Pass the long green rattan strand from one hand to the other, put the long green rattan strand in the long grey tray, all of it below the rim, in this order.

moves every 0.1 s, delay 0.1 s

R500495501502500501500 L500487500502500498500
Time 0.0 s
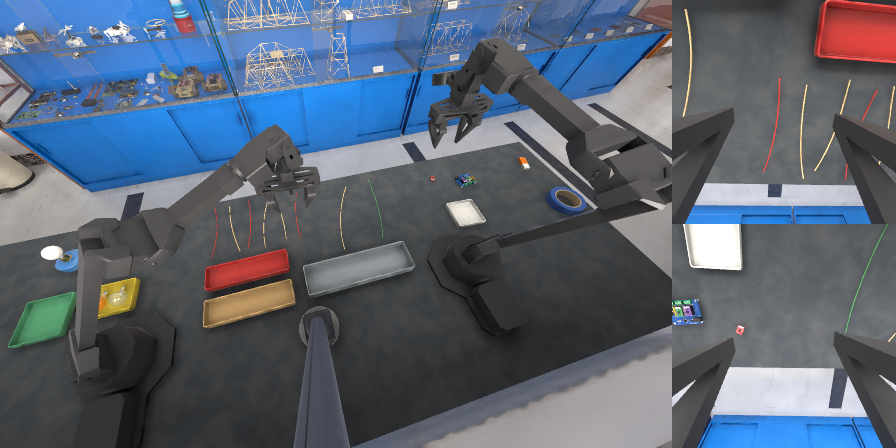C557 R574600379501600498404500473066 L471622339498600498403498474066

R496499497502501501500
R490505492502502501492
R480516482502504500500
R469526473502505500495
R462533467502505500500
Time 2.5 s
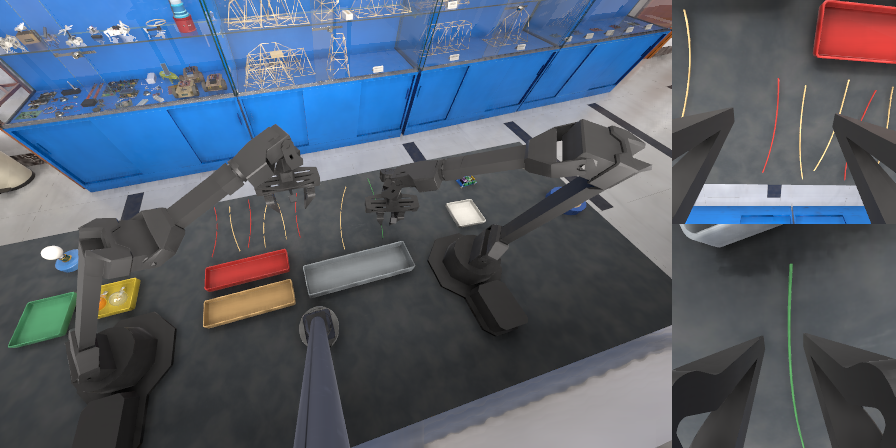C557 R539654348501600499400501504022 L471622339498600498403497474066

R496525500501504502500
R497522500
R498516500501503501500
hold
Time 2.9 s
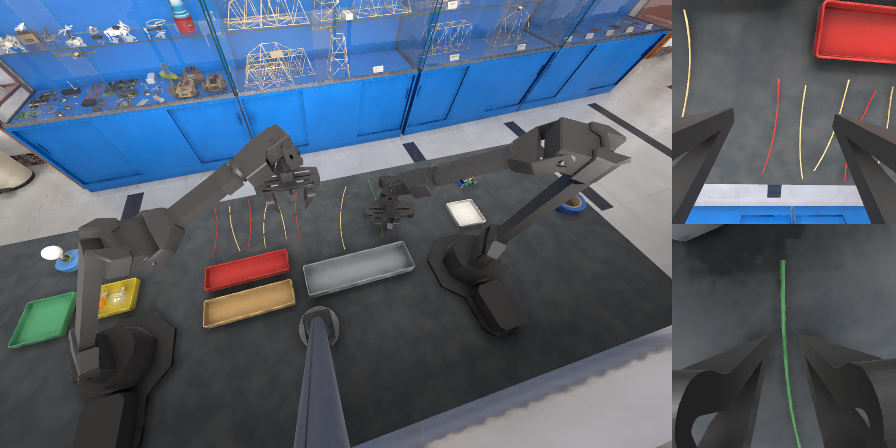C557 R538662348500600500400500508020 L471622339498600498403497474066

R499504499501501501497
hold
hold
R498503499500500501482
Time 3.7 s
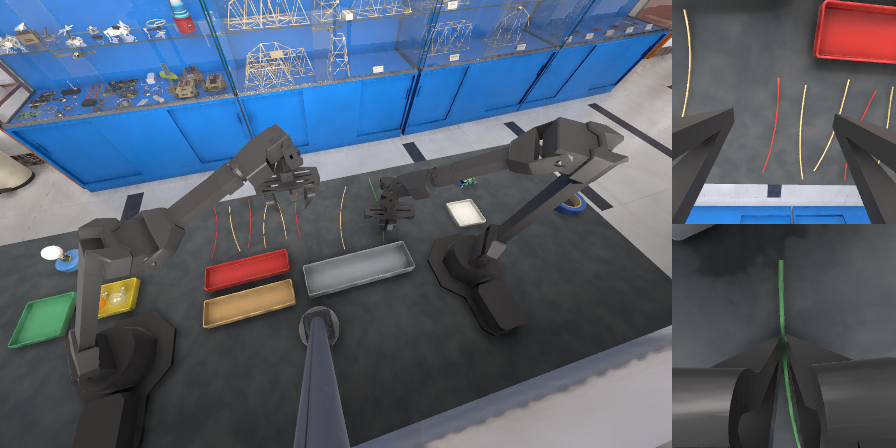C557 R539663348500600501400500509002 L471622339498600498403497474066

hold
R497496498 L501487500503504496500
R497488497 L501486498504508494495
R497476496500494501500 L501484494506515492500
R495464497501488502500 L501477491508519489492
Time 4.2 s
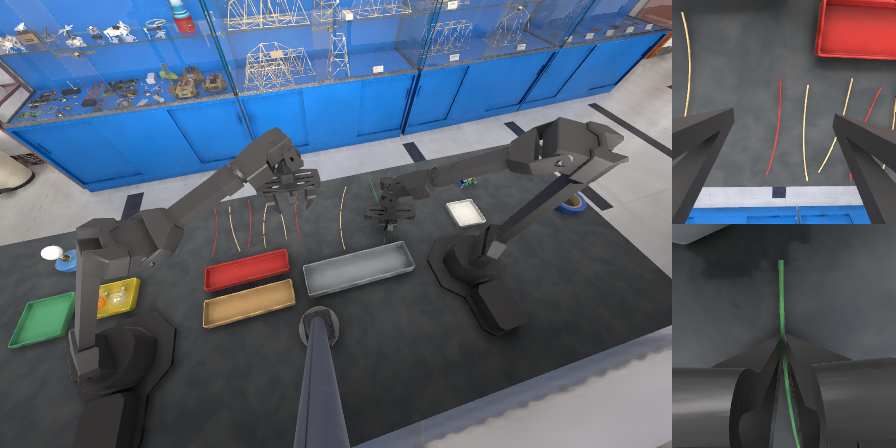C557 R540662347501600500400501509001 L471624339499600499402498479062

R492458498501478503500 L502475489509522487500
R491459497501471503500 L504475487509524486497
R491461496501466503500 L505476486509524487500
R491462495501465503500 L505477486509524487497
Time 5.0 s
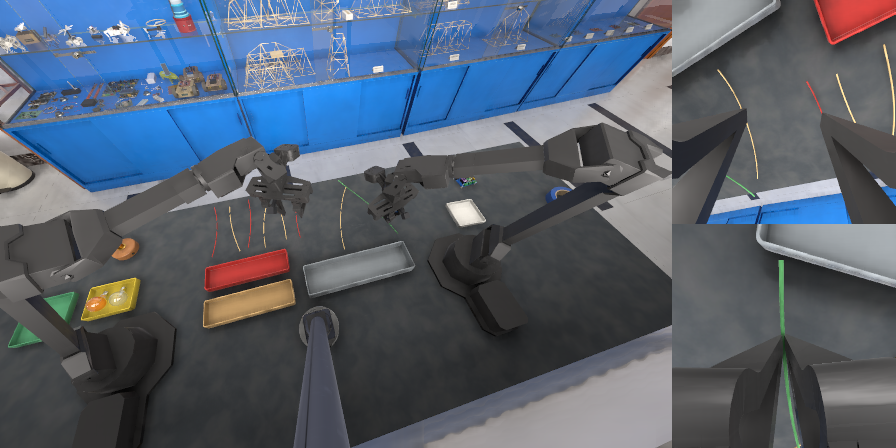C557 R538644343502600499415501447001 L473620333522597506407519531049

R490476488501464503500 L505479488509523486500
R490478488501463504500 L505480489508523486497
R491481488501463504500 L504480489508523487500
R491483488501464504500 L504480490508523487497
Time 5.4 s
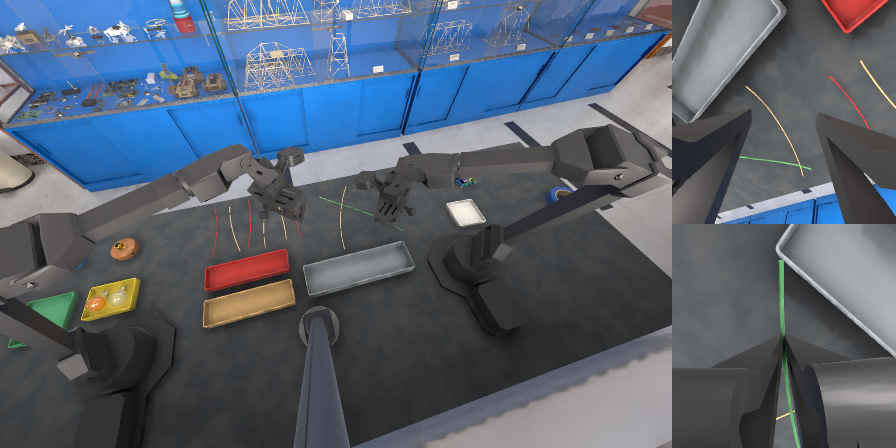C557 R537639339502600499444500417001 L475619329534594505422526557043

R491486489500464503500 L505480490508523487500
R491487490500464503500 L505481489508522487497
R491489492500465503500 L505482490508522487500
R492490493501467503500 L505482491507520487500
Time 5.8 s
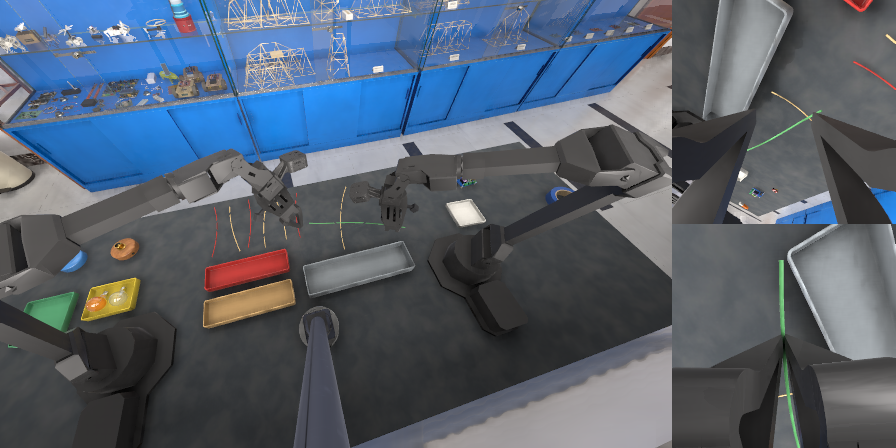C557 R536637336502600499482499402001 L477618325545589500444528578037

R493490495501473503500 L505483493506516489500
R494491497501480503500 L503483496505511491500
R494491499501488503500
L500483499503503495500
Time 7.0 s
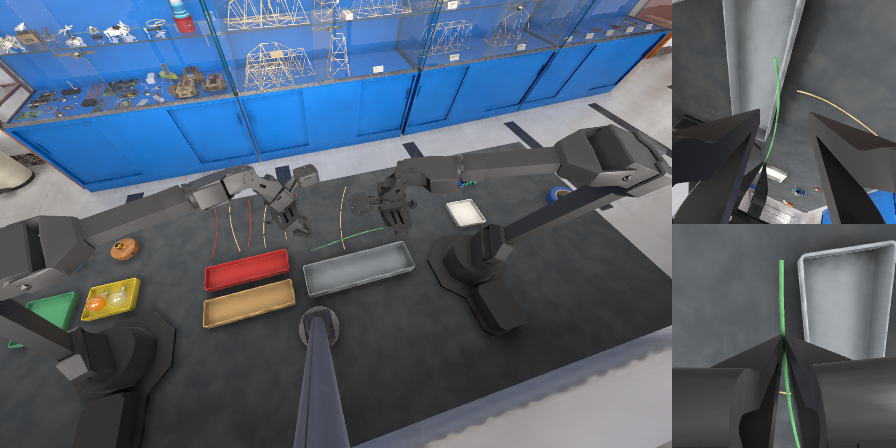C557 R536637334503600499512498401001 L485625322552585495461529588032

L528521499501498499500
L521511500502498499497
L514501501502499498500
hold
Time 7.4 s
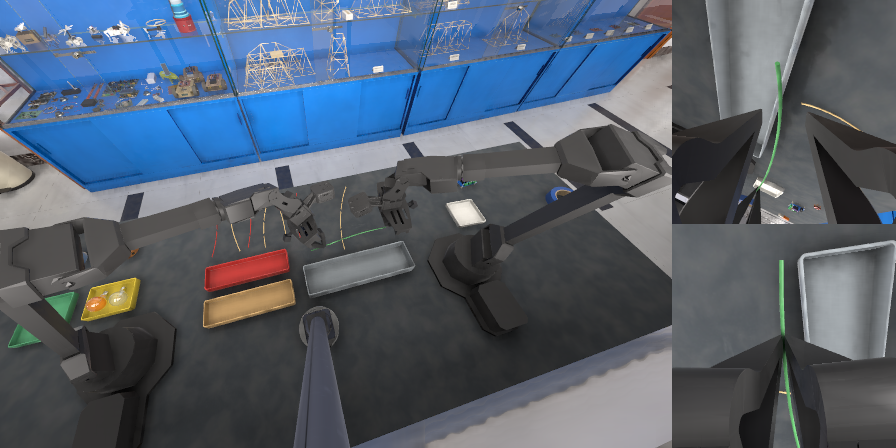C557 R536637334503600499512498401001 L492636321550586495459529586029

hold
hold
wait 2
L508491500502500497491
L509494499502500497471
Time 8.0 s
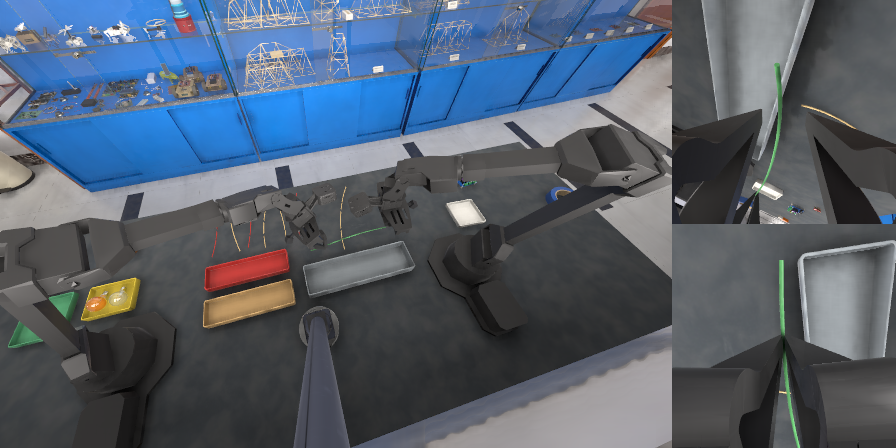C557 R536637334503600499512498401001 L492637321550586495459529586029

L509494499
hold
L506492499
hold
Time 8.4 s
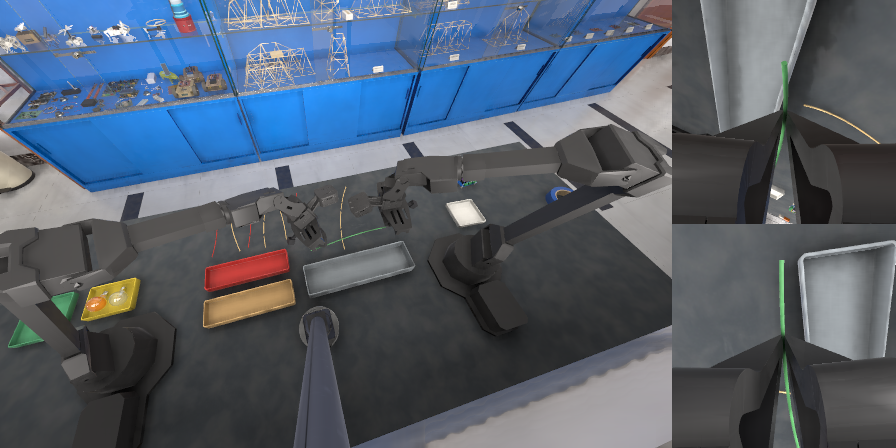C557 R536637334503600499513498401001 L494638320551586496459529587002

hold
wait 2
R494492500501499504515
hold
hold
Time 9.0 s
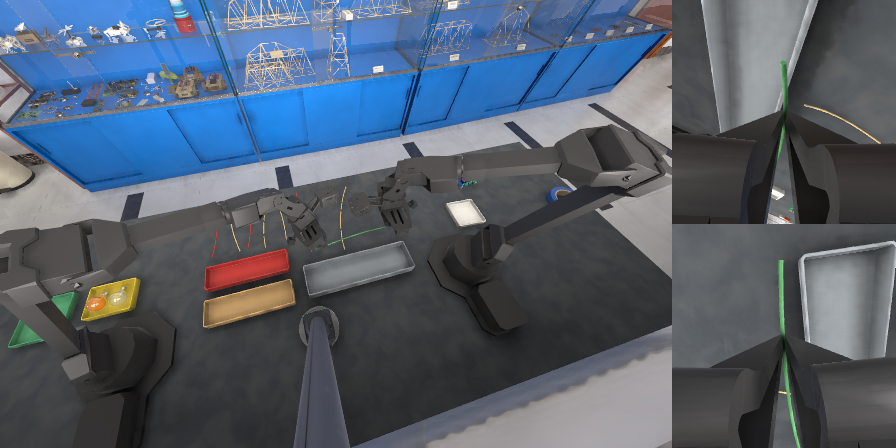C557 R536637334503600499513499401006 L494638320551586496459529587001

hold
R498487501501499503515
R503478503
R511465510501499503537 L504492497
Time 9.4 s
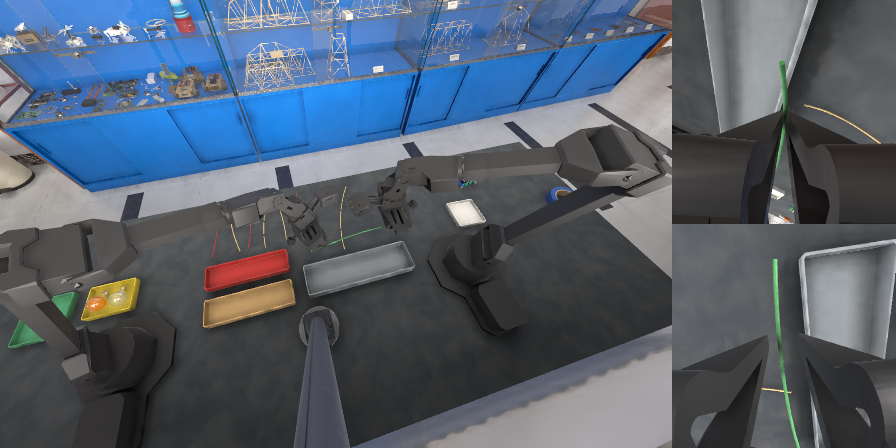C557 R536636334502600499513499401025 L494638320551586496459528587001

R519454522 L503493490500500499500
R525448534501500503526 L502496479500502500500
R528449542501501503500 L501499466500503501500
R526456541 L502501460500504501500
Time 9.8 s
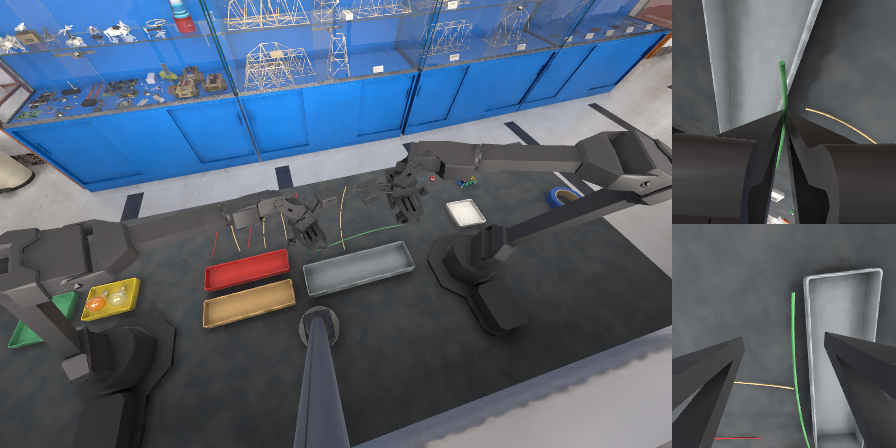C557 R542627339503600499515499401058 L494639318550587495459529586001

R521466534 L503503462500504500500
R513476523 L504505470500504500500
L503503482
L503499491
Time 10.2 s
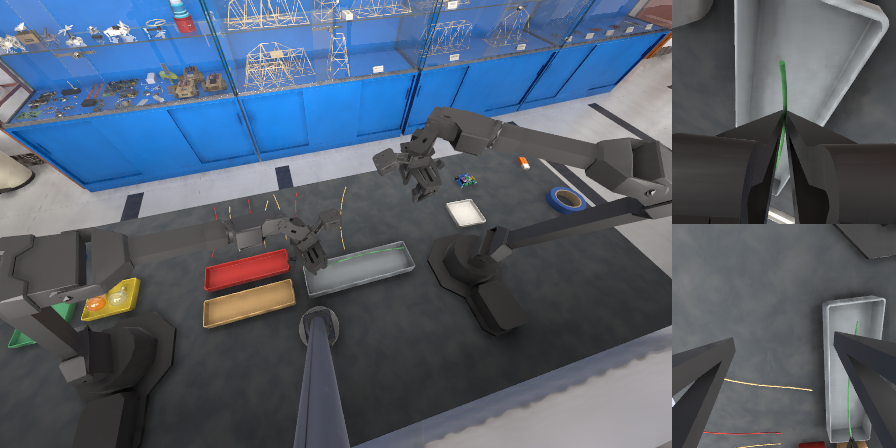C557 R550617350503600498514498401066 L494646307546589491462529588001

L503496496501501498500
R498491503
hold
hold
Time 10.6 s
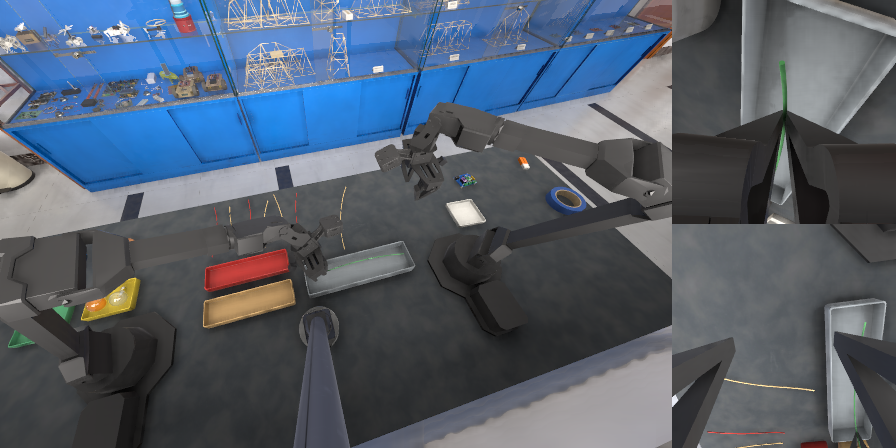C557 R550616350502600498514498401066 L494648305545589491462529588001

L504502498
L506512497
L506523498500501500500
L506527497
L505522498
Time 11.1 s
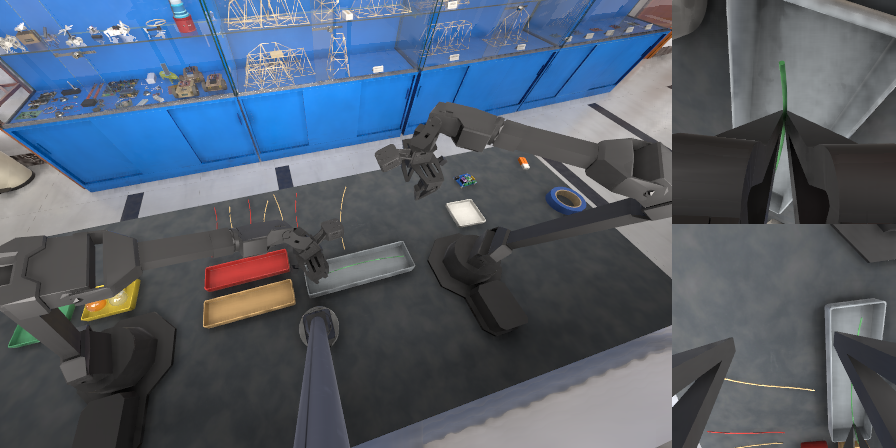C557 R550616350502600498514498401066 L495653305545589490462529588001

L504514498
L504506498
L503500497501501499500
hold
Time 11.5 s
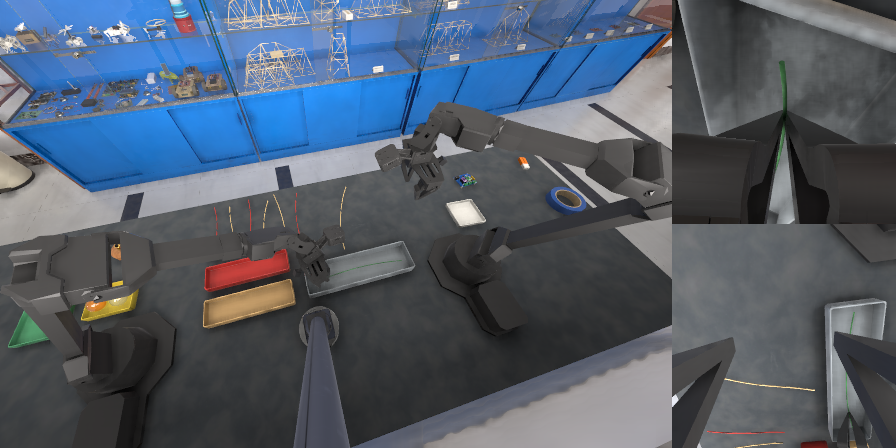C557 R550616350502600498514498401066 L495659305544589490462529588001

L503496497
L503496498500501499512
hold
hold
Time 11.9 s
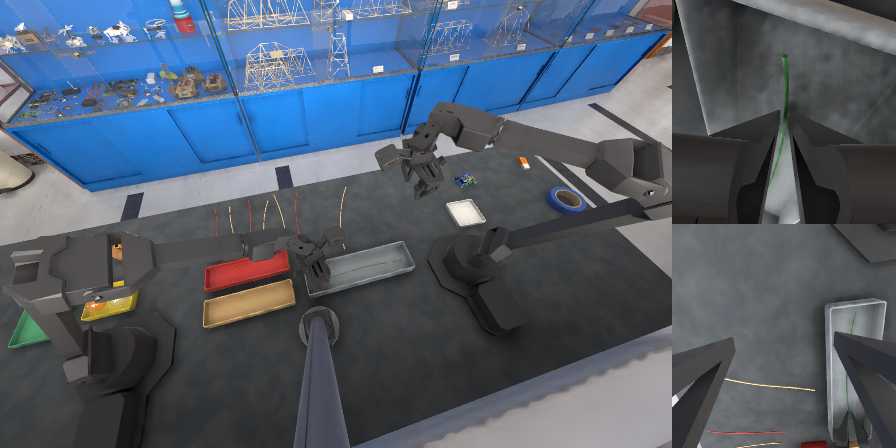C557 R550616350502600498514498401066 L495660304544589490462529588010

hold
L504489500
L505469502502501497500
L505446505503501496517
L501424512
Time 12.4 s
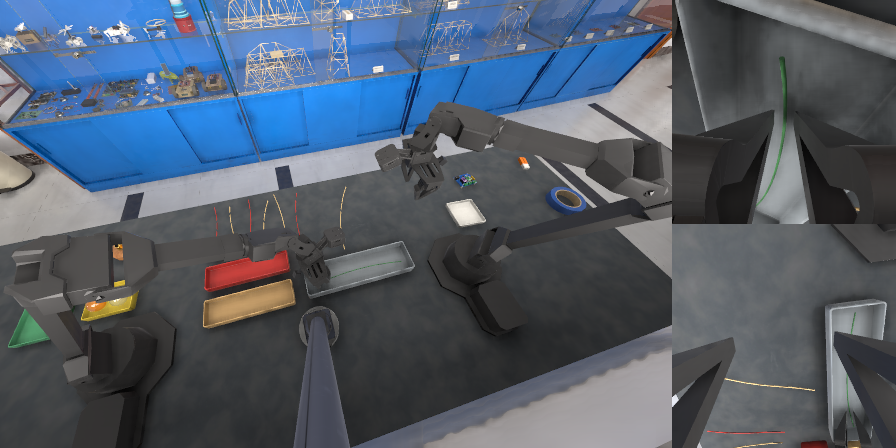C557 R550616351502600498514498401066 L494660303542590488463529588013

L495409520504500493540
L483411527503499494540
L473420532503498495500
L473434531
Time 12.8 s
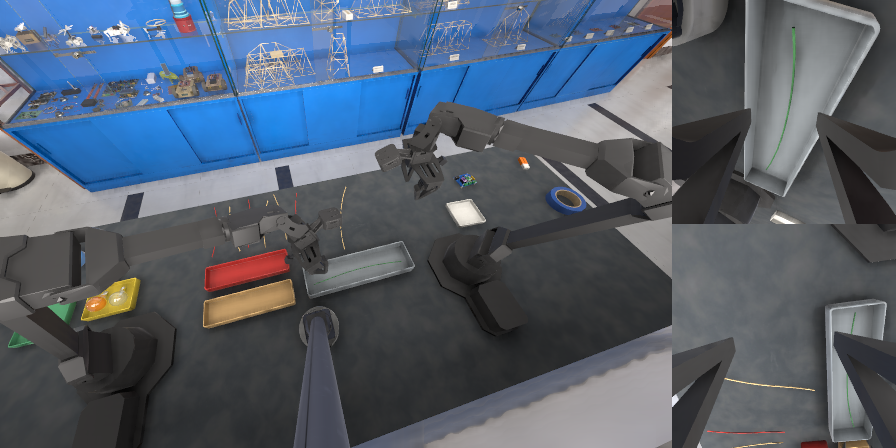C557 R550616351502600498514498401066 L491640307543589489464529589048

L478448525
L488461516
hold
hold
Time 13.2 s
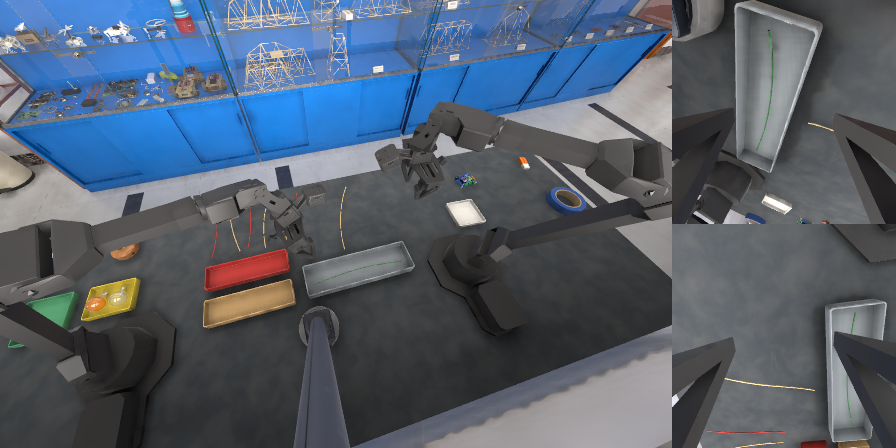C557 R550616351502600498514498401066 L483630314543589489462529588066

hold
hold
hold
hold
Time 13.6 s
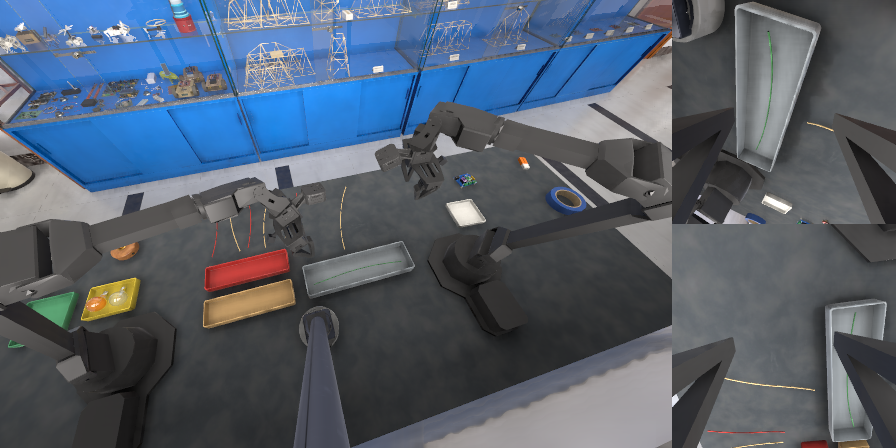C557 R550616351502600498514498401066 L483630314543590489462529588066

hold
hold
hold
hold
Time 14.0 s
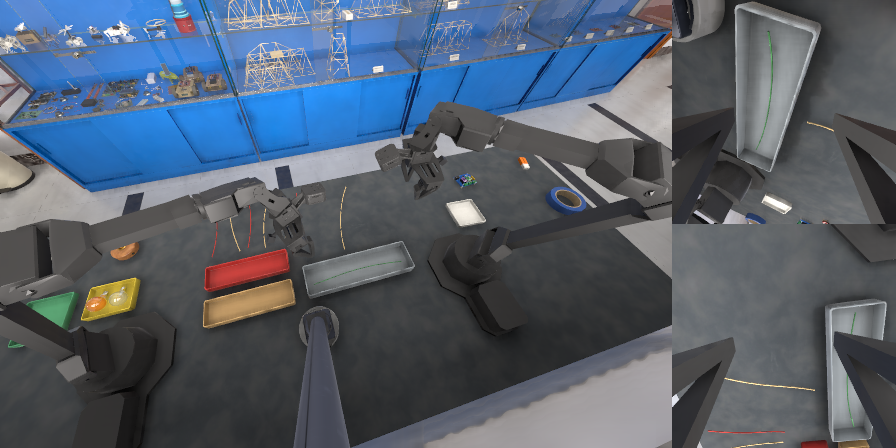C557 R550616351502600498514498401066 L483630314543590489462529588066

done
